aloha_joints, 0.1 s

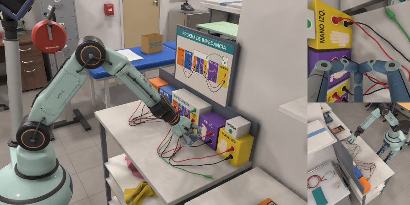R joints 17 25 106 101 0 92, 593 -198 968, 62 -22 -76, -65 41 -65, 1, tips 0 -10 131, 7 4 130, -7 3 130. Torso joints 258. Camera -59 -963 1677, 44 77 -47, 87 -49 1
[0.304, 0.430, 1.855, 1.763, 0.008, 1.608, 0.01, 0.000, -0.010, 0.131, 0.007, 0.004, 0.130, -0.007, 0.003, 0.130, 0.258]

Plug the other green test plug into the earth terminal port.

[0.329, 0.502, 1.812, 1.834, -0.148, 1.614, 0.04, 0.000, -0.011, 0.132, 0.009, 0.006, 0.132, -0.009, 0.006, 0.132, 0.258]
